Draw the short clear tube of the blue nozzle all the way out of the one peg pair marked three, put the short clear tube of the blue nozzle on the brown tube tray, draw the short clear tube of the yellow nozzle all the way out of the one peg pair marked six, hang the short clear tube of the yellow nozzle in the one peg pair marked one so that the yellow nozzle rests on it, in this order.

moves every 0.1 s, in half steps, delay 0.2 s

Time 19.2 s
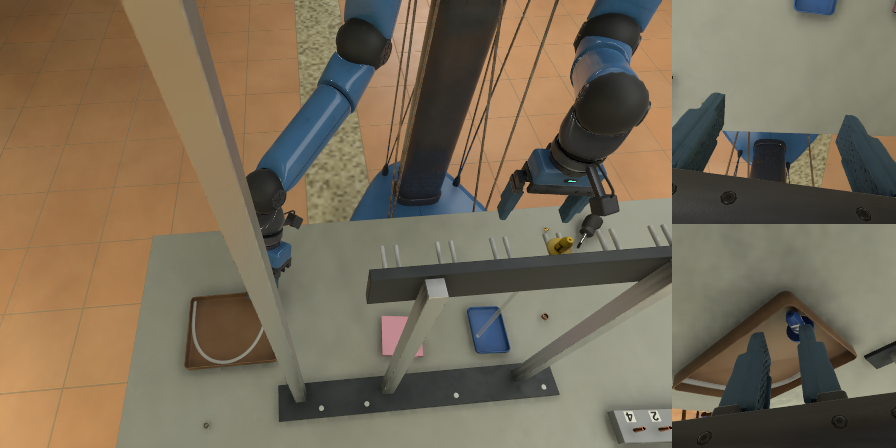C557 R468688332490589455591490459026e517610421 L587642351498600497400498504094e624608420

R503440514 L466428475479500505484
R507428522 L460414469475500507500
R514424529 L457408464472500507489
R522424539 L459406459473500505500
R526426546 L460404458476500505489
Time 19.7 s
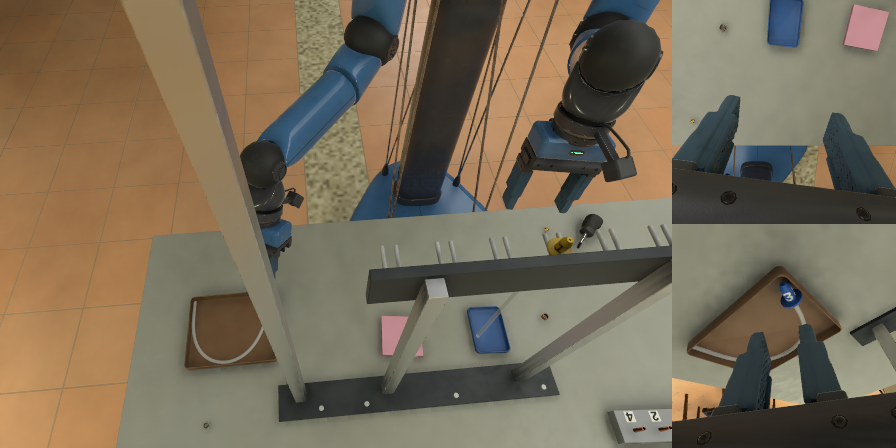C557 R471669338489589455591490459026e522612429 L577620342492596475400493505060e619605416

R528428550 L461406454478502504500
R528430550 L462406449479500502489
R526436546 L466408445483500501500
R524446539 L472414442486500498491
R518462527 L477424439488498495500
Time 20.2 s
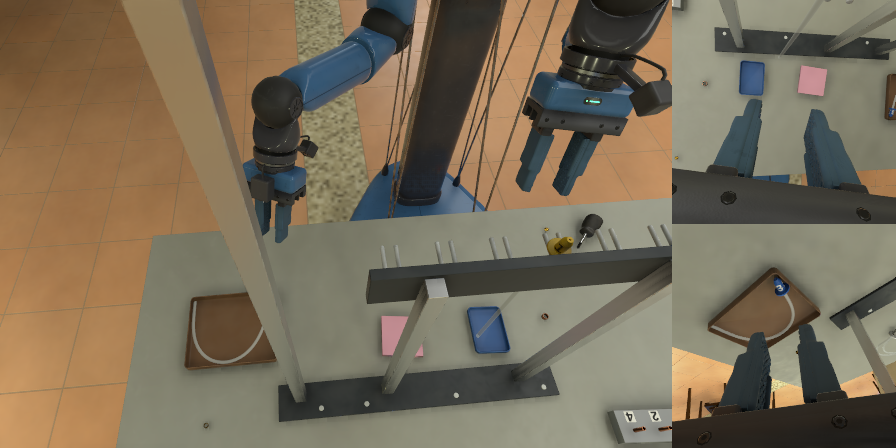C557 R478651350489588455591490459026e530614440 L568597330490590458401492507038e608596404

R509478517 L483434441493498496500
R505490507 L489454455496500496500
R501496501 L496472472
L499488486499500499500
L501496496499500499497
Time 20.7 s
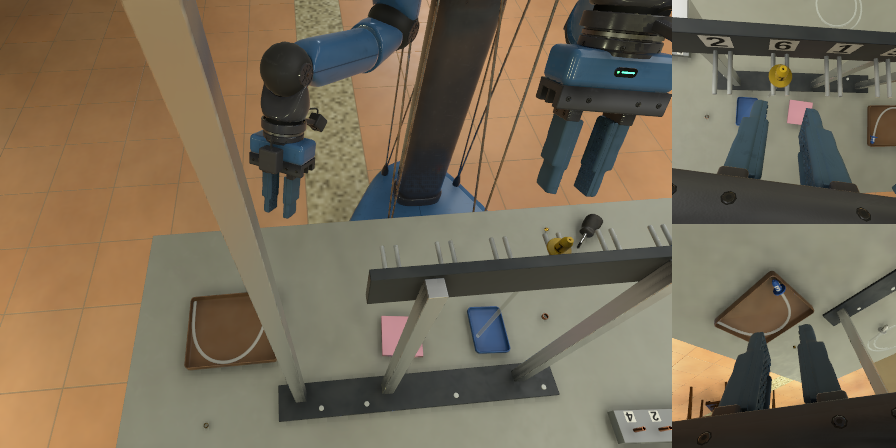C557 R481646354490589455591490459026e532614443 L563582317493588453400496507029e601583393

hold
hold
hold
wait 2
L501504496501498501500
L502512489503498500500
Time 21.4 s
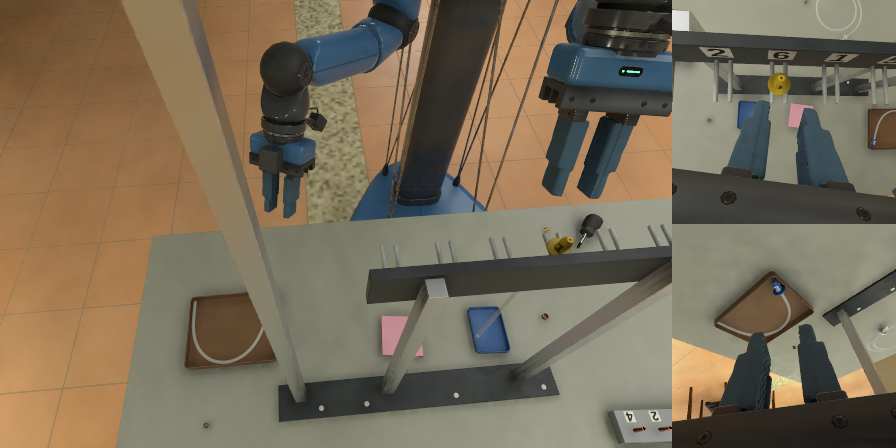C557 R481646354490589455591490459026e532614443 L563581316494588452400497507026e601583393

L503522476506498497500
L503532467508498494500
L502536472507498495500
L502532480504500498500
L502526489
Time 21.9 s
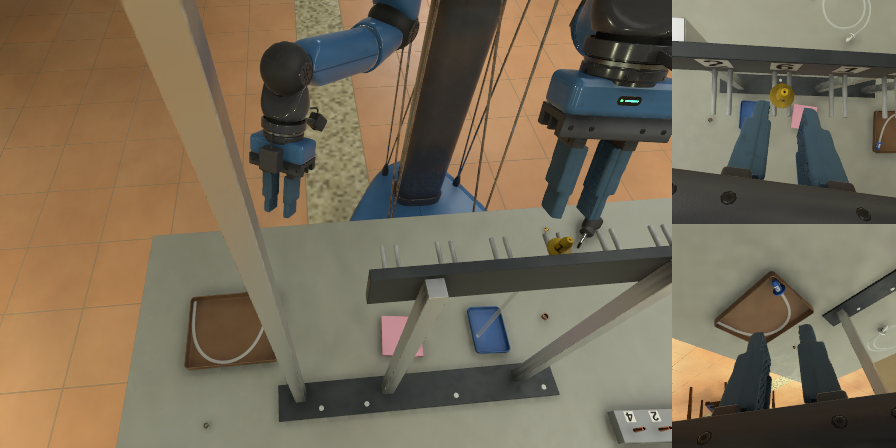C557 R481646354490589455591490459026e532614443 L564587310497590457400499505026e601580390

L501518496
L500510500
hold
hold
L500498500500500500474
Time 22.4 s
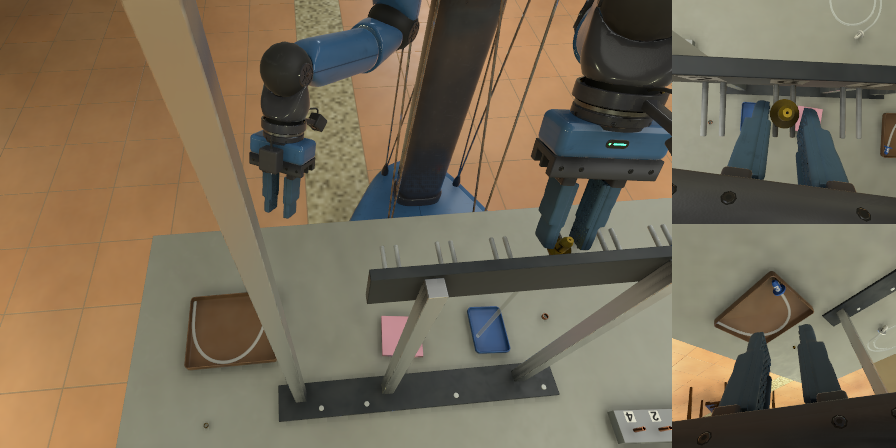C557 R481646354490589455591490459026e532614443 L564592308497591458400499505026e602581390

hold
hold
hold
hold
hold
hold
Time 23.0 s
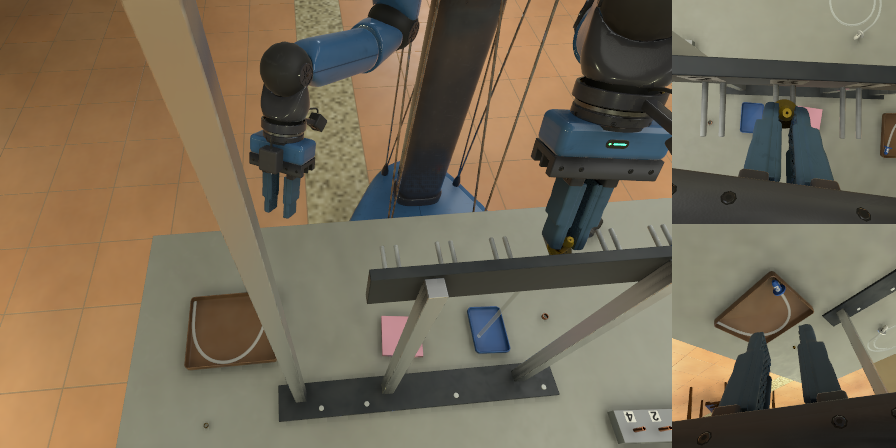C557 R481646354490589455591490459026e532614443 L564592308497591458400499505010e602581390

hold
hold
L500496506
L500492508
L498492514499500501500
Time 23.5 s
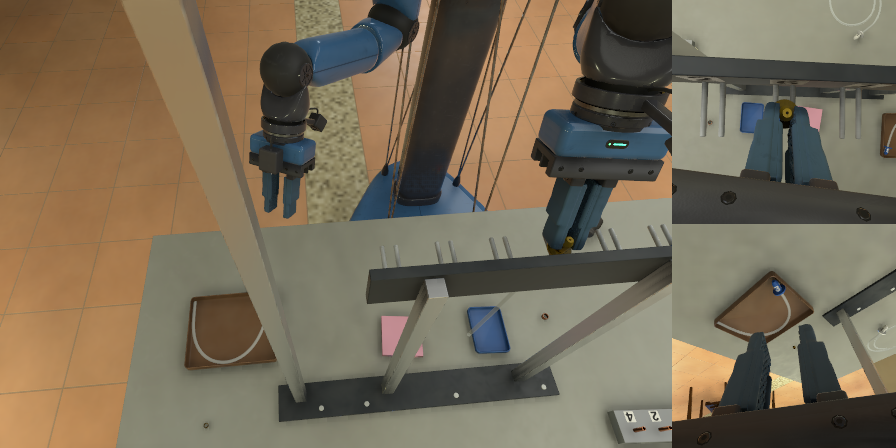C557 R481646354490589455591490459026e532614443 L564592309497591458400499505010e602581390

L497492521497500503500
L497490530
L493490534497500500500
L485492535497500500500
L476494535499500501500
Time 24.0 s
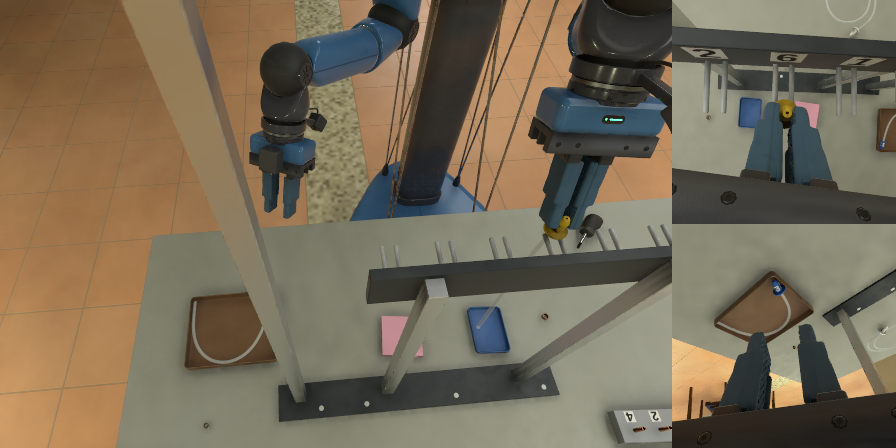C557 R481646354490589455591490459026e532614443 L563589316496589456400498505010e602584394

L467496527
L461498516501500499500
L458498502503500497500
L460500491504500498500
L468502479
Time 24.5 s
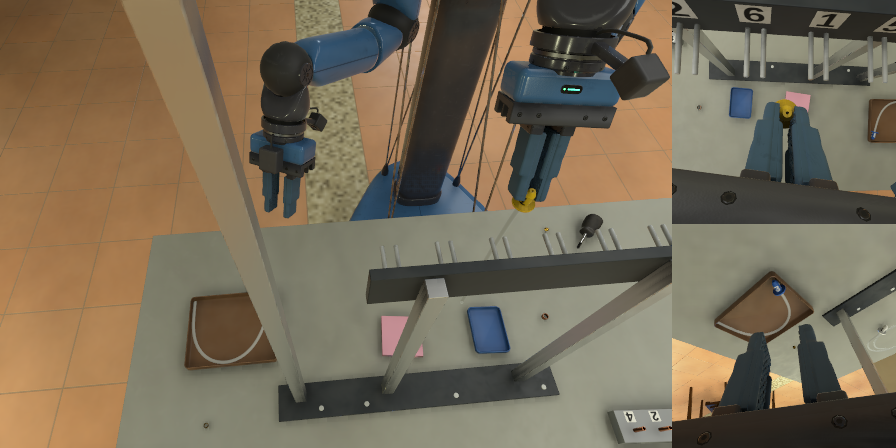C557 R481646354490589455591490459026e532614443 L553589320497590457400499505010e596583396

L479502470501500499500
L490502466
L497504465
L501506469
L503506473
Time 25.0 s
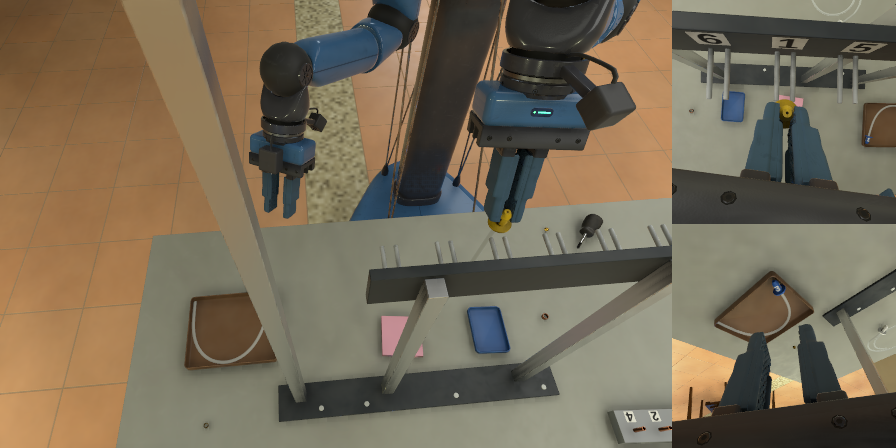C557 R481646354490589455591490459026e532614443 L549590312498591458400500505010e593576392

L502508480
L502506486
L501506490
L501506496
hold
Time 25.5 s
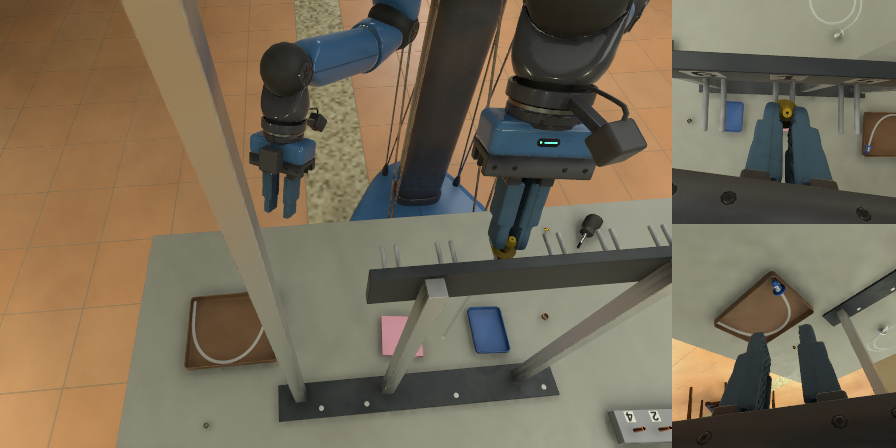C557 R481646354490589455591490459026e532614443 L549592307498591458400500505010e594574389

hold
hold
hold
hold
hold
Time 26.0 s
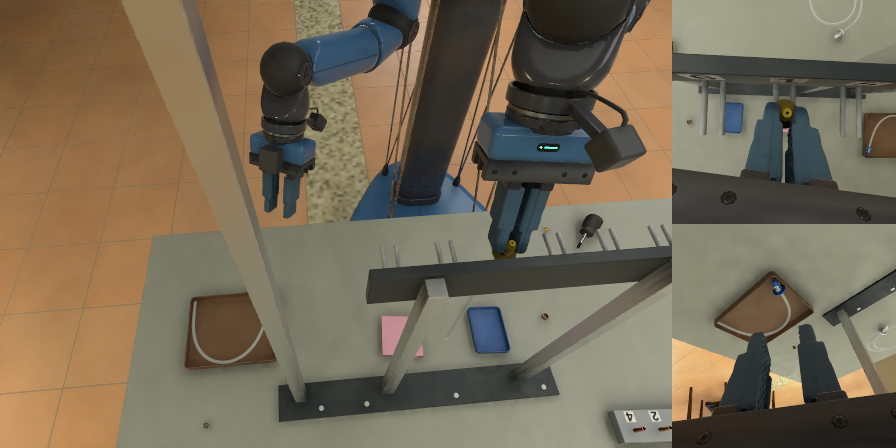C557 R481646354490589455591490459026e532614443 L549592307498591458400500505010e594574389

hold
hold
L500500500500500500516
hold
hold
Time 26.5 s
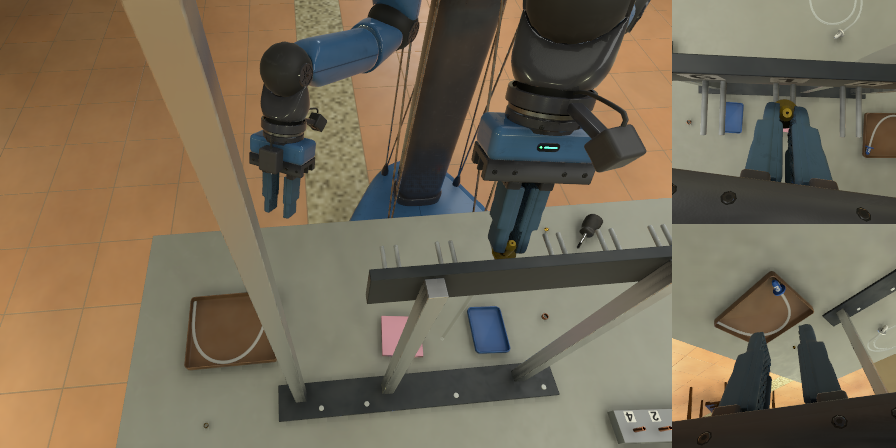C557 R481646354490589455591490459026e532614443 L549592307498591458400500505010e594574389

hold
hold
hold
L500496503
L499490507
L498482517
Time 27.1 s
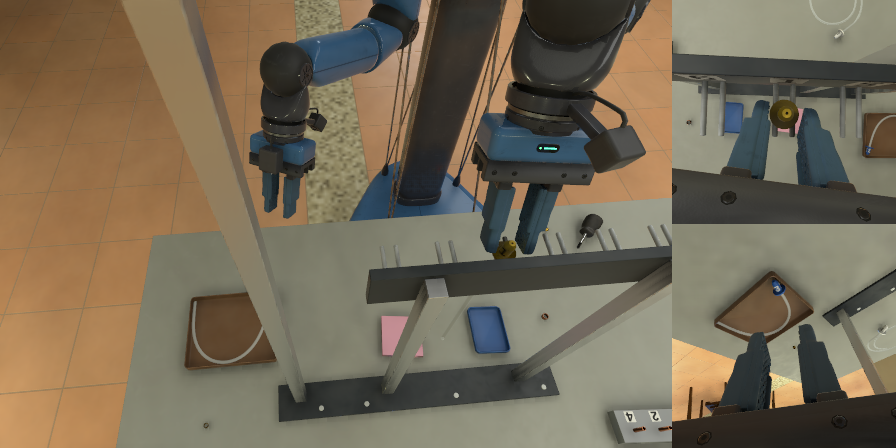C557 R481646354490589455591490459026e532614443 L549592307498591458400500505026e594574389

L496476537499500501500
L494474557496500504500
L494480575493502507500
L493486585492502509500
L495492582492502509500
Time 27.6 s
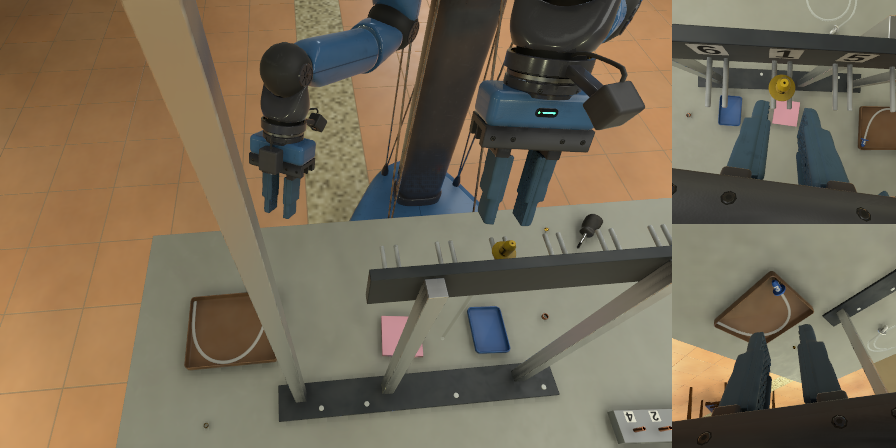C557 R480646354490589455591490459026e532614443 L548587319494589455400496506026e594580396

L495494571493502507500
L495496547496500504500
L497498527
L499500513500500500500
hold
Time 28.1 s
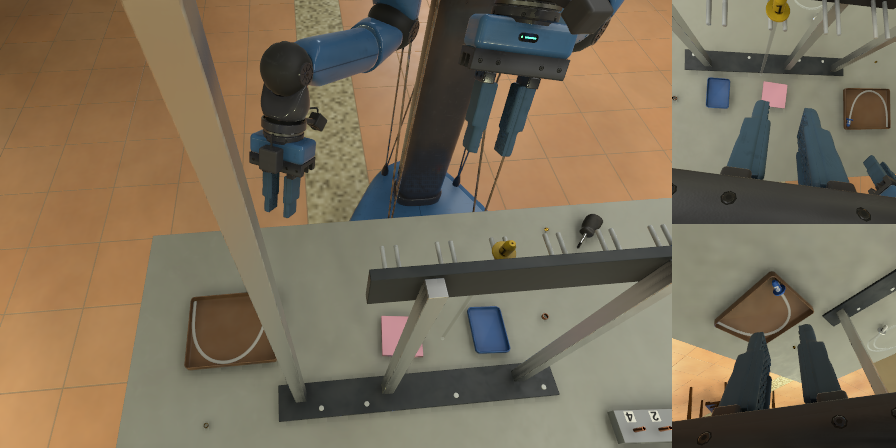C557 R481645354490589455591490459026e532614443 L547585335488586450401491507026e595589405

hold
hold
hold
L500500500
hold
